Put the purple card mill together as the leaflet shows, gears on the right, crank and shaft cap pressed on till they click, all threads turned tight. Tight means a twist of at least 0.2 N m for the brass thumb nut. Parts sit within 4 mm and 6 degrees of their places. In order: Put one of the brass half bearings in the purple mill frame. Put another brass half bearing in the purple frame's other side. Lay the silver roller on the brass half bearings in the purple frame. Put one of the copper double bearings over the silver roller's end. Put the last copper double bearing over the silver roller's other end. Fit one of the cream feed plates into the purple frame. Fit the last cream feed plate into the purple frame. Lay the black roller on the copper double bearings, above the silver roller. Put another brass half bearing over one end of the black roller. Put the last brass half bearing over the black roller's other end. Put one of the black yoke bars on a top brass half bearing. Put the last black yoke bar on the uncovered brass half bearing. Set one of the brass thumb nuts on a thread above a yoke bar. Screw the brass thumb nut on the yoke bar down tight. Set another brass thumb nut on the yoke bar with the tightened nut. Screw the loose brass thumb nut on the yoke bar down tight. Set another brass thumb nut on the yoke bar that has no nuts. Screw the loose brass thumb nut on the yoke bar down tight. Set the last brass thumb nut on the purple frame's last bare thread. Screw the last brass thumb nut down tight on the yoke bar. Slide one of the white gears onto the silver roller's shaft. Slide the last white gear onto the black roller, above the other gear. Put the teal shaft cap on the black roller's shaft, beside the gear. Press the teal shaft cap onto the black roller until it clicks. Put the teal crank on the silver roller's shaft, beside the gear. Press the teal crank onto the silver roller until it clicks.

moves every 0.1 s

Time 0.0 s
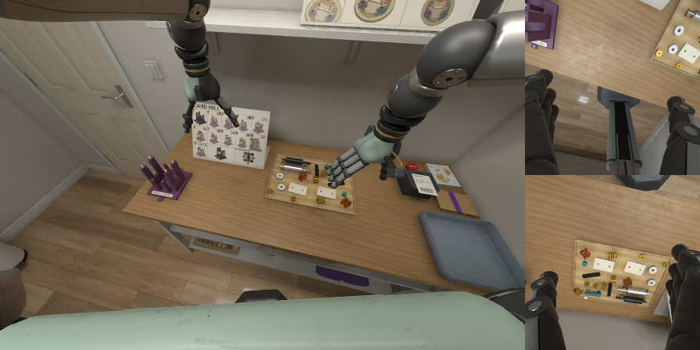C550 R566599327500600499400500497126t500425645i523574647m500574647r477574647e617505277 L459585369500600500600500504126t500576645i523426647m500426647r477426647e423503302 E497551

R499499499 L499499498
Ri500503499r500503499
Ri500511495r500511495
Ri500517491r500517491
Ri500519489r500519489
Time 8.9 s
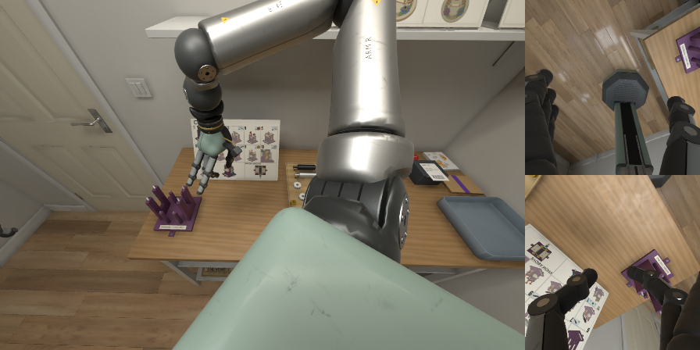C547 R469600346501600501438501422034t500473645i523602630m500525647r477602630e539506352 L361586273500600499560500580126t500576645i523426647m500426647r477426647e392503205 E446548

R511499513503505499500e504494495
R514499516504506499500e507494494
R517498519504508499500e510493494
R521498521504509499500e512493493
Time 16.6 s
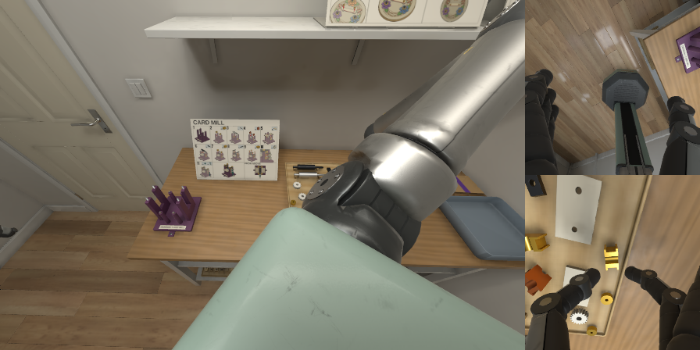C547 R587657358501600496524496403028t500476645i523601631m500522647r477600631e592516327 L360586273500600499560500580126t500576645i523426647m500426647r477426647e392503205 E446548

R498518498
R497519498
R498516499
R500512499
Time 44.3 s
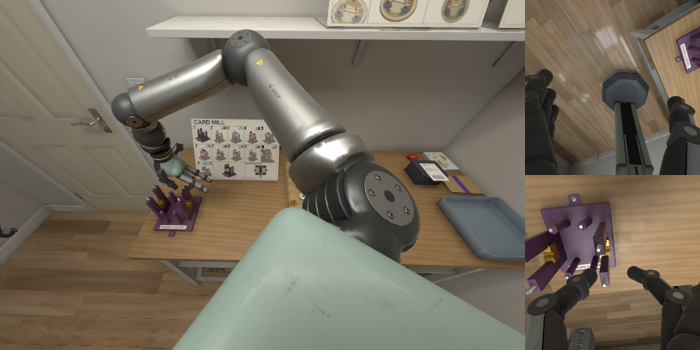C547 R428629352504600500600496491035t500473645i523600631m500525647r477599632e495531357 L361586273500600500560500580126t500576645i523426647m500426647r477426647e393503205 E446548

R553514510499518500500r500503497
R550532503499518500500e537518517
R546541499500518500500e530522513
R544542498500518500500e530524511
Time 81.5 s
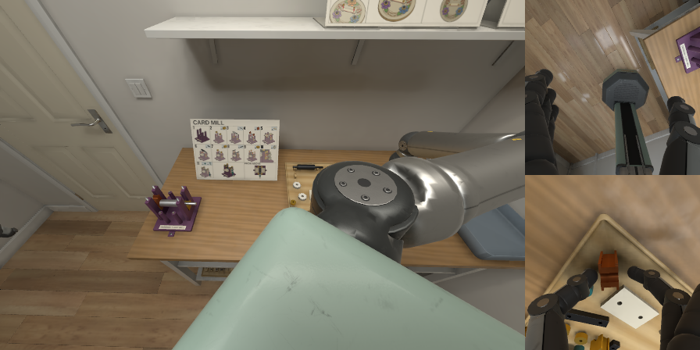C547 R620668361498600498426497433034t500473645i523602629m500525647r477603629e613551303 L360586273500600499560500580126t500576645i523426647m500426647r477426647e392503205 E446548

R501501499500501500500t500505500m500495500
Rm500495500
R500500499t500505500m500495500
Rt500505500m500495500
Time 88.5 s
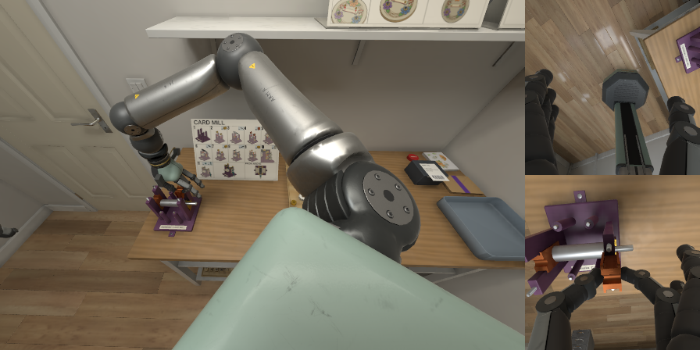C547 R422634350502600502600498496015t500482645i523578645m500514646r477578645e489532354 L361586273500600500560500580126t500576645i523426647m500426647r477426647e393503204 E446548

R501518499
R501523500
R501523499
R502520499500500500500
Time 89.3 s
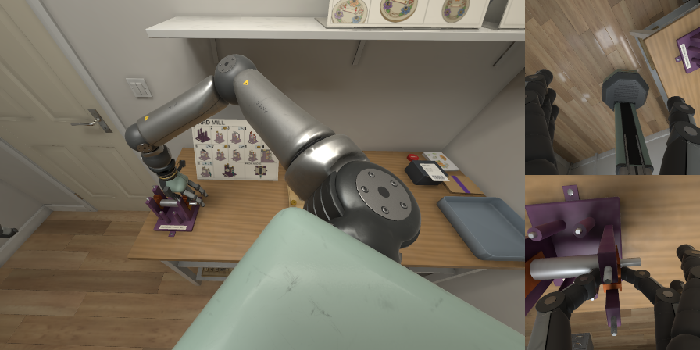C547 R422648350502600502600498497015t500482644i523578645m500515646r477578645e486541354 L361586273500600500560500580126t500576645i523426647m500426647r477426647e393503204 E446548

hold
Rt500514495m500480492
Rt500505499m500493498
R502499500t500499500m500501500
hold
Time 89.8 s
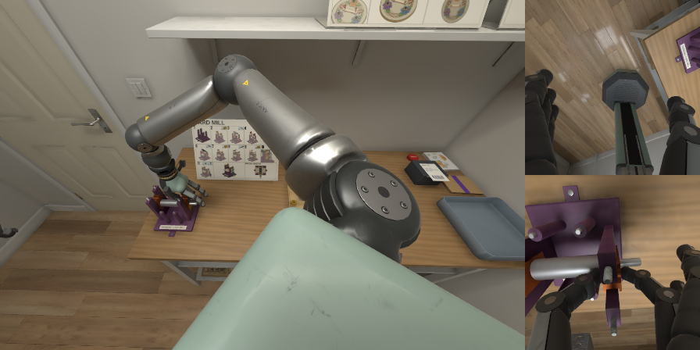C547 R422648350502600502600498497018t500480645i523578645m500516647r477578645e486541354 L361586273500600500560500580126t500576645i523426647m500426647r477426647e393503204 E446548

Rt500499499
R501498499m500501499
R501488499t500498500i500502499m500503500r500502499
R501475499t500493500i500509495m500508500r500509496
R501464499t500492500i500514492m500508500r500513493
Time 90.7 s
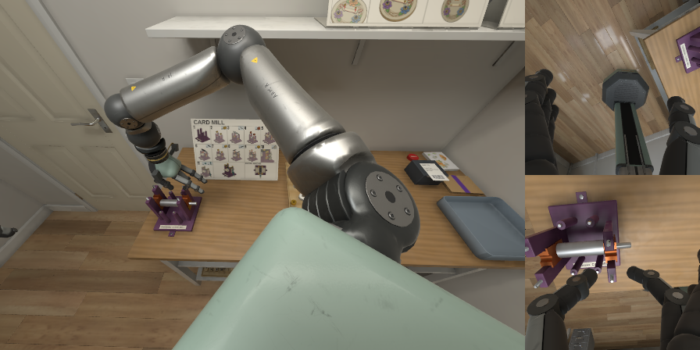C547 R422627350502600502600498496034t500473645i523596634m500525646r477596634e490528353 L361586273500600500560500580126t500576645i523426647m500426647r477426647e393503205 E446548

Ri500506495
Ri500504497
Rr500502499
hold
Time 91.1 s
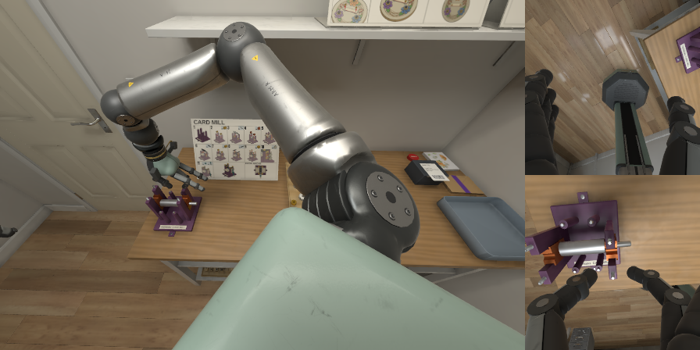C547 R422626350502600502600498496034t500473645i523603629m500525646r477602629e490528353 L361586273500600499560500580126t500576645i523426647m500426647r477426647e393503204 E446548

hold
Rt500498501i500498501m500503501r500498501
Rt500486504i500492506m500514503r500493505
Rt500473505i500483512m500532504r500488509
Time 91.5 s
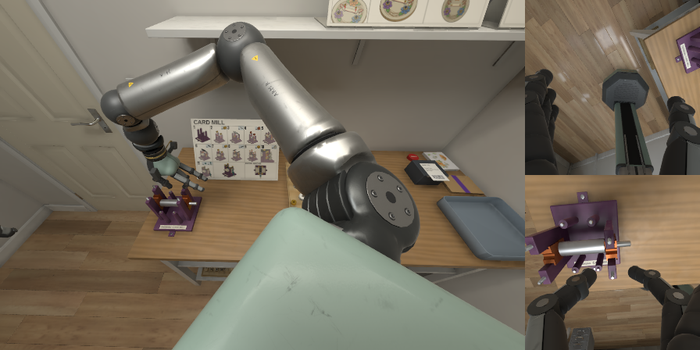C547 R422626350502600502600498496040t500470646i523600631m500528648r477598633e490528353 L361586273500600500560500580126t500576645i523426647m500426647r477426647e393503204 E446548

Rt500460501i500477514m500538501r500483511
Rt500463497i500479512m500536497r500481509
Rt500475496i500486507
Rt500485496
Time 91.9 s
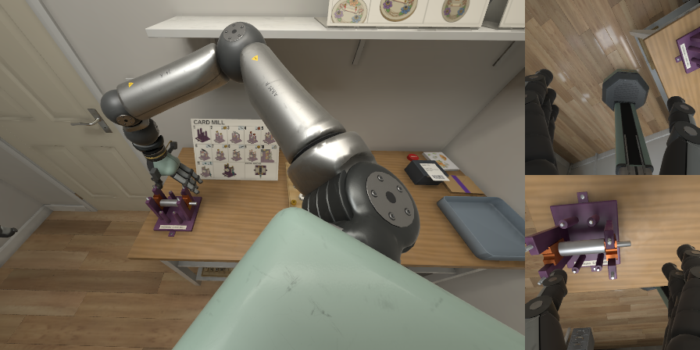C547 R422626350502600502600498496120t500432647i523577646m500570648r477575647e490528353 L361586273500600500560500580126t500576645i523426647m500426647r477426647e393503204 E446548

hold
hold
R515497501500504500500t500501499i500496500m500497499r500497500
R529496504500508500500t500506499i500492500m500494499r500493500
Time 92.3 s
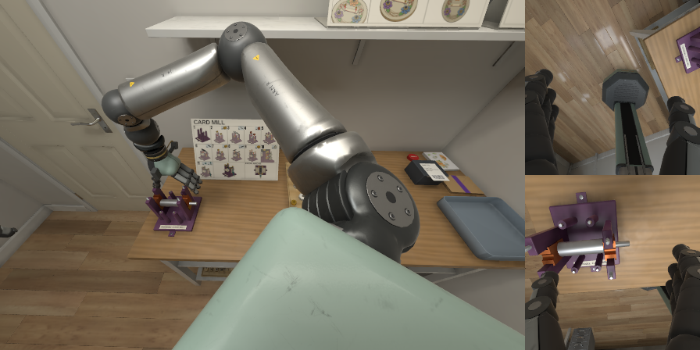C547 R424626350503600502600498494126t500426645i523573647m500572647r477573647e492528354 L361586273500600500560500580126t500576645i523426647m500426647r477426647e393503205 E446548

R541502512500513500500t500509500i500490500m500491500r500491500
R547512520500517500500t500510500i500490500m500490500r500490500
R542527529499518500500t500509500i500490500m500490500r500490500
R533539534499518500500t500508500i500489500m500489500r500489500
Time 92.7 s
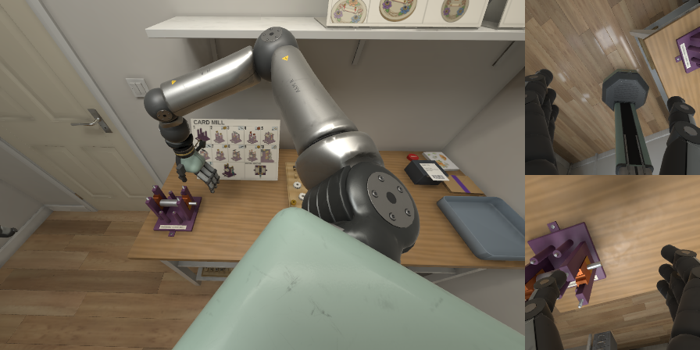C547 R441632359502600501596498472106t500436646i523561647m500561647r477561647e508532362 L361586273500600500560500580126t500576645i523426647m500426647r477426647e392503205 E446548

R529543535500518500500t500506500i500489500m500489500r500489500e520524511
R530542533501517500500t500506499i500489500m500488500r500489500e521528510
R538538530501518500500t500506499i500489500m500488500r500489500e530531510
R547533525500520500500t500507499i500496500m500495500r500495500e537526508
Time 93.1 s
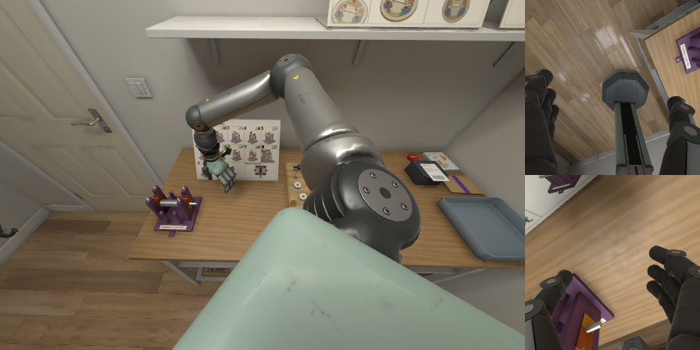C547 R456651373503600500584497446086t500444645i523548647m500547647r477548647e520545366 L361586273500600499560500580126t500576645i523426647m500426647r477426647e393503204 E446548

R553523516500520501500t500508500i500496500m500496500r500495500e544519504
R559515509501520501500t500510500i500496500m500497500r500496500e555517501
R563507502501519500500t500501500i500498500m500498500r500498500e559515496
R563501496500518500500t500512500i500492500m500491500r500492500e561509491
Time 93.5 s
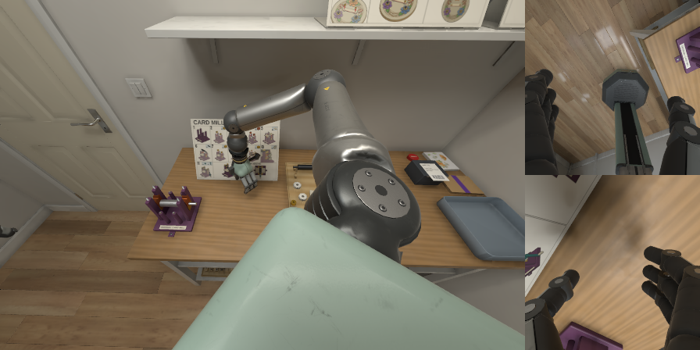C547 R481659378502600499565498424074t500451645i523543647m500543647r477543647e544552366 L361586273500600500560500580126t500576645i523426647m500426647r477426647e392503204 E446548

R563500493500518500500t500501500i500499500m500499500r500499500
R563499493500517500500t500504500
R564499493500517500500t500501500
R564499493500518500500
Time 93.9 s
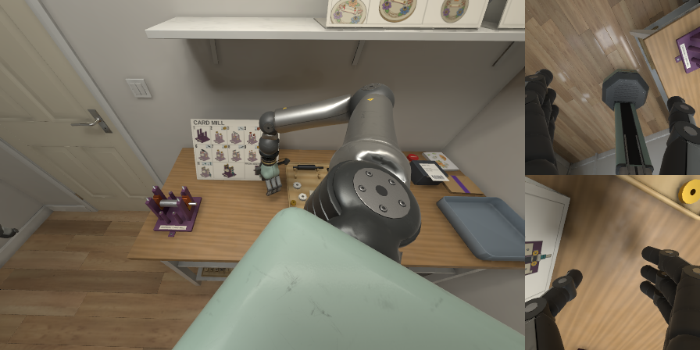C547 R509659376501600499542499409069t500455645i523542647m500541647r477541647e572557357 L361586273500600499560500580126t500576645i523426647m500426647r477426647e392503204 E446548

R563499493500518500500
R564499492500517499500
R563499493500517499500e541498462
R563499494500517500500e536491461
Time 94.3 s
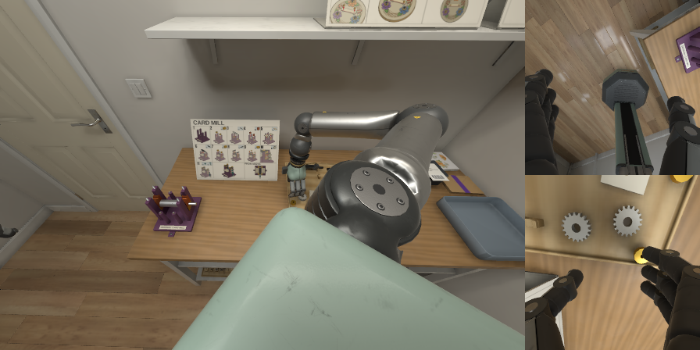C547 R536659373500600498516498401068t500456645i523542647m500542647r477542647e594560339 L361586273500600499560500580126t500576645i523426647m500426647r477426647e392503205 E446548

R563498494500517500500e531485463
R560498494500517500500
R548499495500513499500
R534499496501509499500
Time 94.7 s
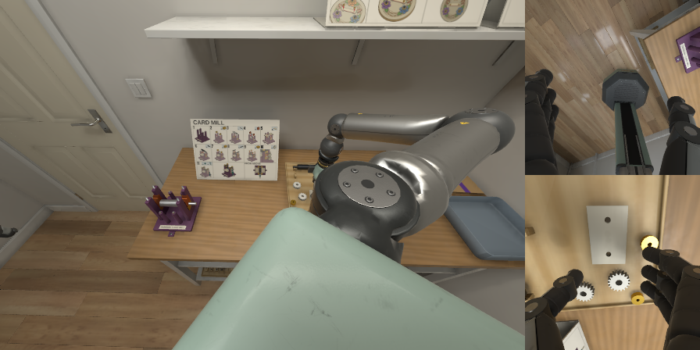C547 R561659371499600498492498400068t500456645i523542647m500542647r477542647e605555323 L360586273500600500560500580126t500576645i523426647m500426647r477426647e392503205 E446548

R517499497
R505499498500501500500
hold
hold
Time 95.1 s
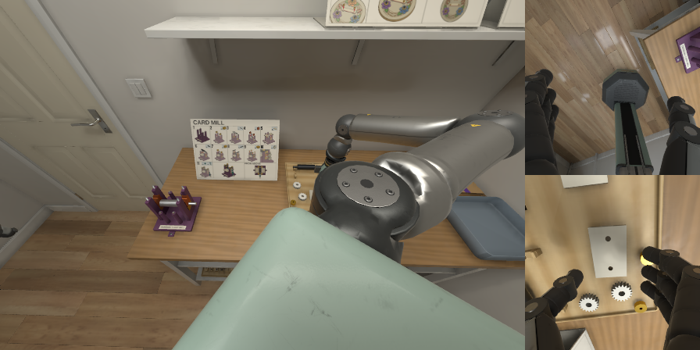C547 R565659370500600498489498401068t500456645i523542647m500542647r477542647e607554320 L360586273500600499560500580126t500576645i523426647m500426647r477426647e392503205 E446548

hold
hold
hold
R499499499
hold
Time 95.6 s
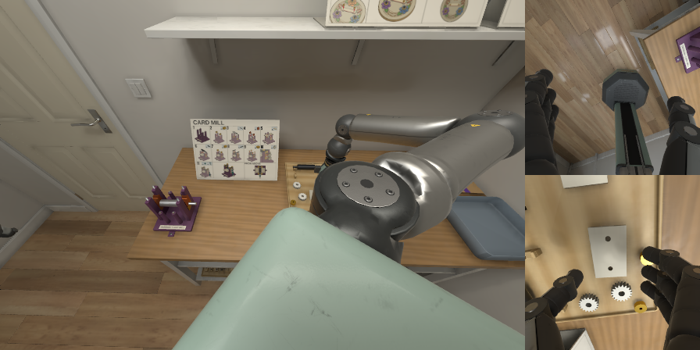C547 R565659371500600498489498401068t500456645i523542647m500542647r477542647e607554320 L360586273500600499560500580126t500576645i523426647m500426647r477426647e392503205 E446548

hold
R500499498
hold
R501504499
R502513501
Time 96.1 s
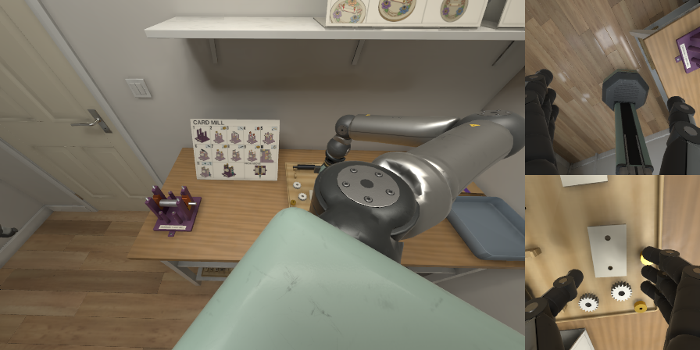C547 R565660371500600499489499401068t500456645i523542647m500542647r477542647e607554321 L360586273500600499560500580126t500576645i523426647m500426647r477426647e392503205 E446548

R502518502e495507509
R502517503e496506509
R501515501e495504507
R501513499e496503507
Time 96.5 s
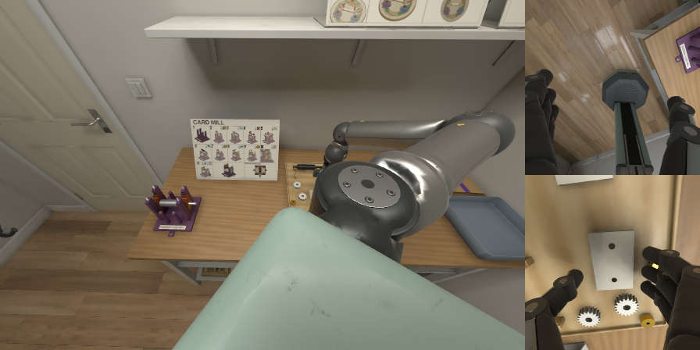C547 R566668372500600498489498401068t500456645i523542647m500542647r477542647e605556324 L360586273500600499560500580126t500576645i523426647m500426647r477426647e392503205 E446548

R500511499e496505506
R501511498
R501508499
R501504499
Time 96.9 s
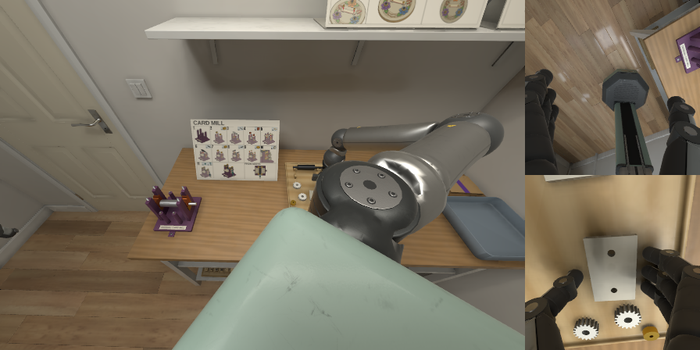C547 R566673372500600498489498401068t500456645i523542647m500542647r477542647e604558326 L360586273500600499560500580126t500576645i523426647m500426647r477426647e392503205 E446548

R500501499
hold
Rt500501500
Rt500503500i500497500m500496500r500496500
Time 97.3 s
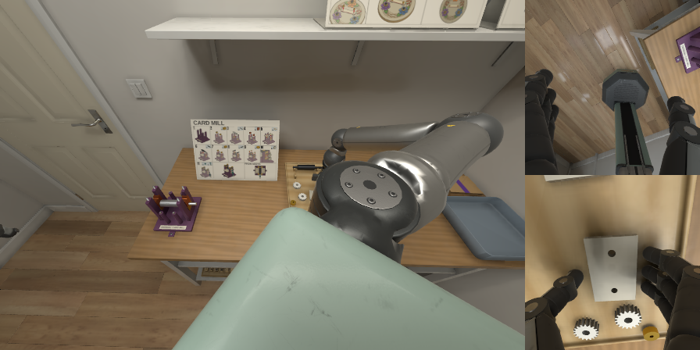C547 R566673372500600498489498401068t500456645i523542647m500542647r477542647e604558326 L360587273500600499560500580126t500576645i523426647m500426647r477426647e392503205 E446548

R500501499500501500500t500505500i500495500m500495500r500495500
hold
Ri500495500m500495500r500495500
Rt500505500i500495500m500495500r500495500
Rt500505500i500495500m500495500r500495500
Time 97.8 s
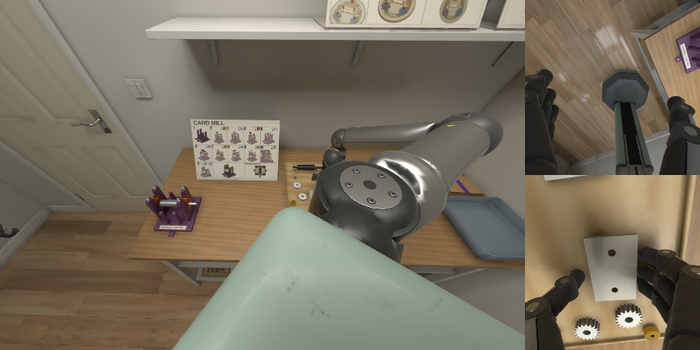C547 R566673372500600498488498401061t500458645i523538647m500537647r477538647e604558326 L360587273500600499560500580126t500576645i523426647m500426647r477426647e392503205 E446548

Ri500495500m500495500r500495500
Rt500505500i500495500m500495500r500495500
Rt500505500i500495500m500495500r500495500
Rt500505500i500495500m500495500r500495500
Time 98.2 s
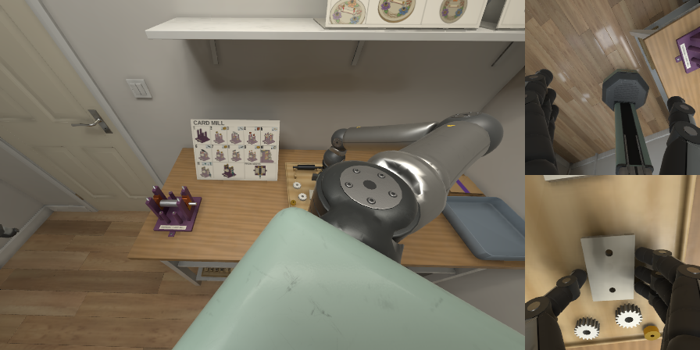C547 R566673372500600498488498401055t500460645i523534647m500533647r477533647e604558326 L360587273500600499560500580126t500576645i523426647m500426647r477426647e392503205 E446548

Rt500505500i500495500m500495500r500495500
Rt500501500i500495500m500495500r500495500
Rt500502500i500499500m500499500r500499500
Rt500506499i500498499m500498499r500499499
Rt500509498i500497499m500497499r500498499
Rr500497499
Rt500508499
Ri500496500m500496500r500496500
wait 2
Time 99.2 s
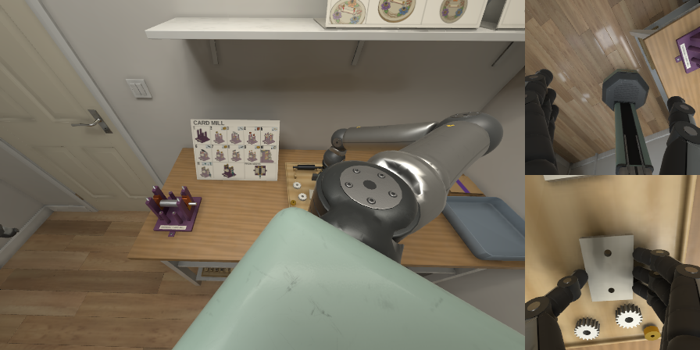C547 R566673372499600498488498401052t500462645i523531647m500531647r477531646e604558326 L360586273500600499560500580126t500576645i523426647m500426647r477426647e392503205 E446548

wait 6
R500500499
R500498498
R500495498
R501492499
R501492499
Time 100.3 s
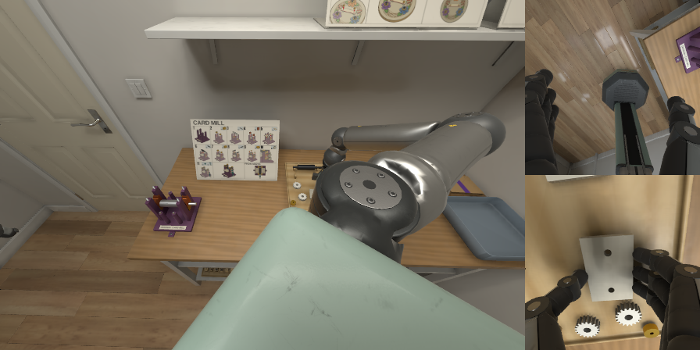C547 R566672372500600498488498401052t500462645i523531647m500531647r477531647e604557325 L360586273500600499560500580126t500576645i523426647m500426647r477426647e392503205 E446548

R500495498
hold
hold
hold
R498488498
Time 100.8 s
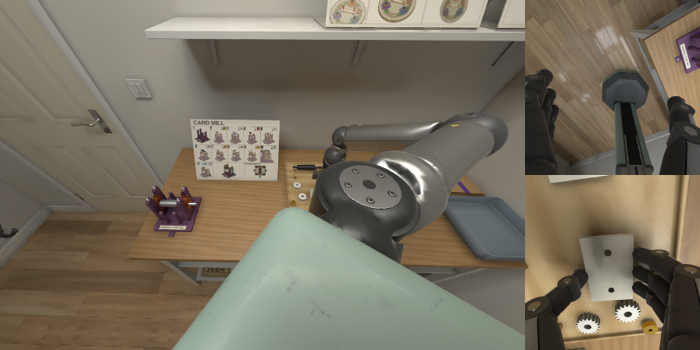C547 R566671372500600498488498401052t500462645i523531647m500531647r477531647e605557325 L360586273500600499560500580126t500576645i523426647m500426647r477426647e392503205 E446548

R493479496
R475482488501499500500e499500502
R456489481e493504512
R445493478502499500500e488505520
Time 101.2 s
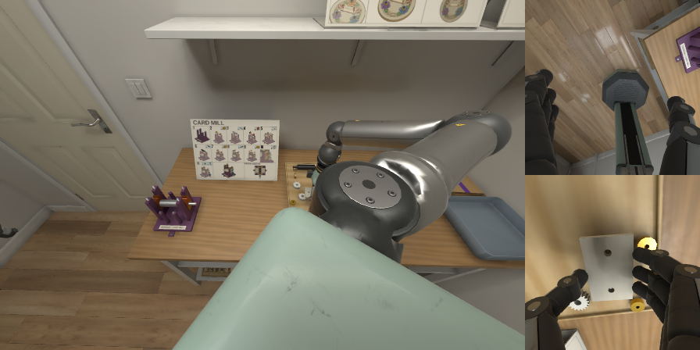C547 R555664368500600499489499401052t500462645i523531647m500531647r477531647e604557325 L360586273500600500560500580126t500576645i523426647m500426647r477426647e392503205 E446548

R443494477e481504528
R443494477501499500500e476505533
R443493477501499500500
R443491479501499501500
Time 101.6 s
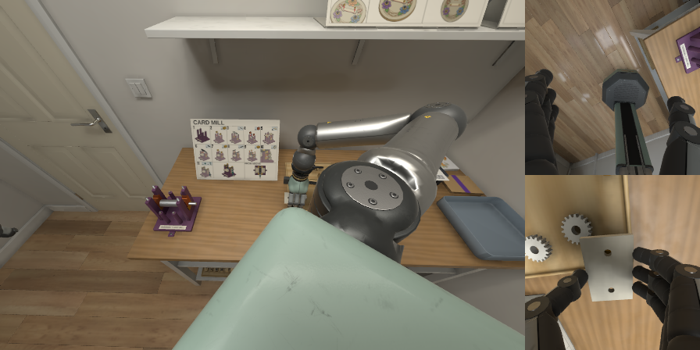C547 R530661358501600502490502400052t500462645i523531647m500531647r477531647e594558339 L360586273500600499560500580126t500576645i523426647m500426647r477426647e392503205 E446548

R443488481501499501500
R442484484501499500500
R442482487501499500500
R442479491501499501500
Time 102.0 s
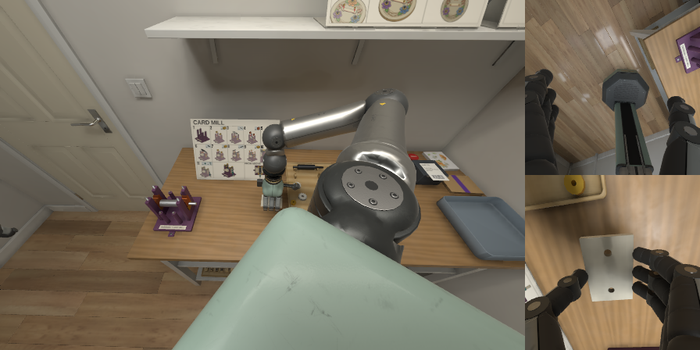C547 R505655352500600504492504400052t500462645i523531647m500531647r477531647e572558356 L361586273500600499560500580126t500576645i523426647m500426647r477426647e392503205 E446548

R444477493501499500500
R444476493501499500500e435484523 Le500501501
R443476494501499500500e434470517
R443475495502499500500e435464510
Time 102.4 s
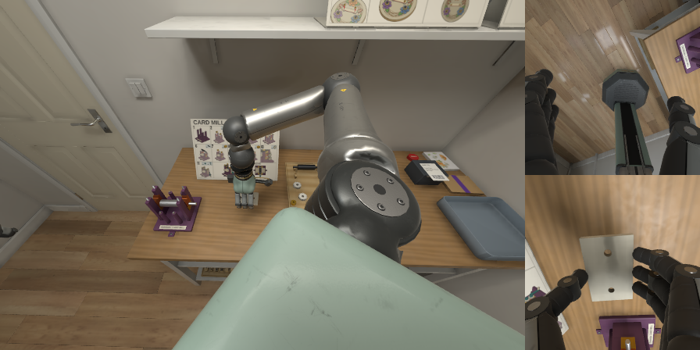C547 R480645350500600506493506400052t500462645i523531647m500531647r477531647e546551366 L361586273500600499560500580126t500576645i523426647m500426647r477426647e392503204 E446548

R445476495502499500500e435463501
R445476495e439468495
R445475495501499501500e443467489
R445475495502499501500e446473486
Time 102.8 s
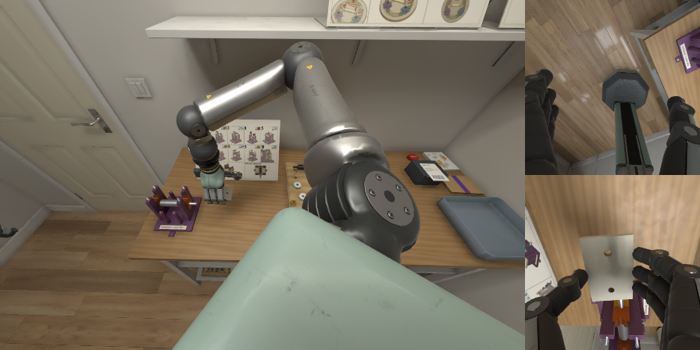C547 R456635349501600508494508401052t500462645i523531647m500531647r477531647e520535365 L361586273500600499560500580126t500576645i523426647m500426647r477426647e393503204 E446548

R444475495502499500500e448481484
R445476494501499500500e448479478
R444477495502498501500e449478473
R445479494e451486472
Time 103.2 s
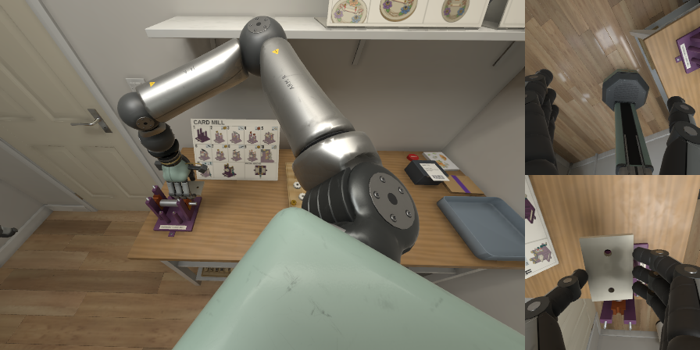C547 R431624347501599511496511401052t500462645i523531647m500531647r477531647e497525356 L361586273500600499560500580126t500576645i523426647m500426647r477426647e393503204 E446548

R446486491502499500500
R454506484502499500500
R464526479502499501500
R477530481
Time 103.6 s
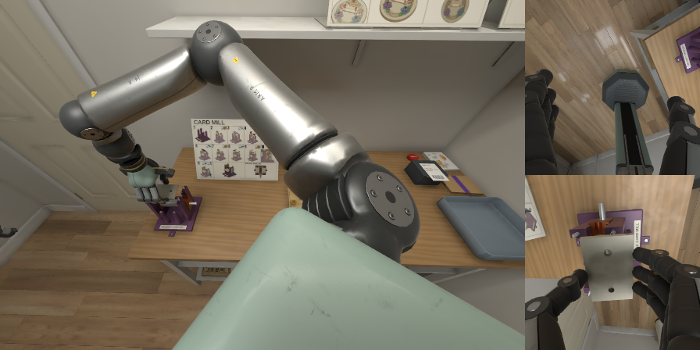C547 R410626341501599513497513401052t500462645i523531647m500531647r477531647e478528345 L361586273500600500560500580126t500576645i523426647m500426647r477426647e393503205 E446548

R487523486
R495511493
R500503498
hold
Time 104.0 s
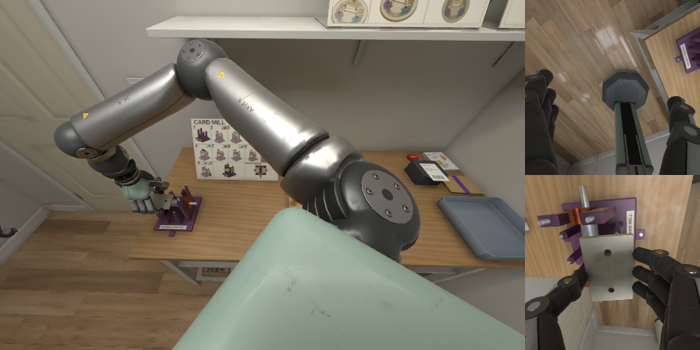C547 R406632337500599514497514401052t500462645i523531647m500531647r477531647e473532342 L361586273500600500560500580126t500576645i523426647m500426647r477426647e393503204 E446548

hold
hold
hold
R502499500
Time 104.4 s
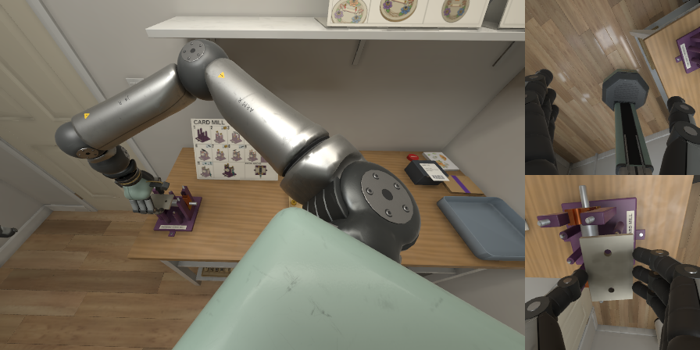C547 R406633338500599514497514401052t500462645i523531647m500531647r477531647e473532342 L361586273500600500560500580126t500576645i523426647m500426647r477426647e393503204 E446548

R503499500
hold
hold
hold
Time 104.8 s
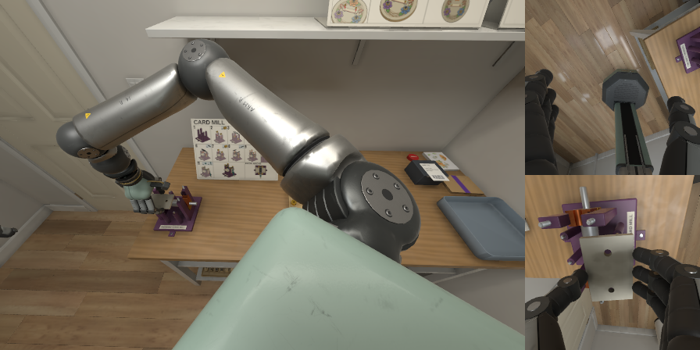C547 R407633338500599514497514401052t500462645i523531647m500531647r477531647e473532343 L361586273500600500560500580126t500576645i523426647m500426647r477426647e393503204 E446548

R501507499500500499500
R501516498500500498500
R501522498
R501524498
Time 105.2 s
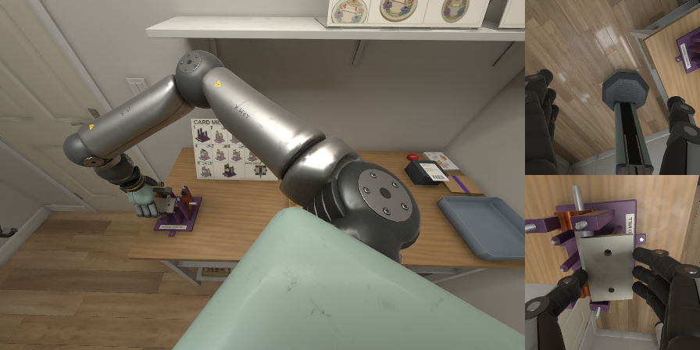C547 R407640337502599514498514401052t500462645i523531647m500531647r477531647e471536342 L361586273500600500560500580126t500576645i523426647m500426647r477426647e393503205 E446548

R502523499
R501519500e493511496
R501510499
hold
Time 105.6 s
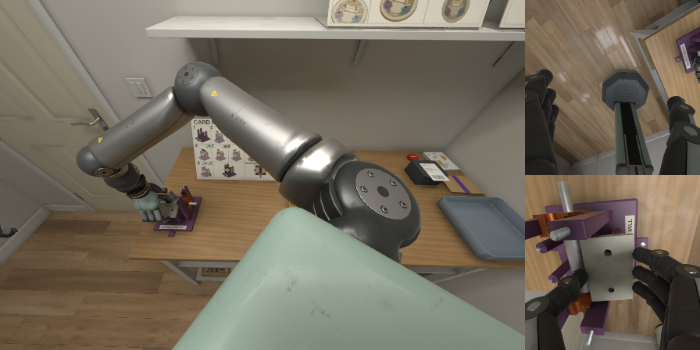C547 R407647337502599514498514401052t500462645i523531647m500531647r477531647e469540341 L361586273500600500560500580126t500576645i523426647m500426647r477426647e393503204 E446548

R502499499
hold
hold
R501500499
R501502499
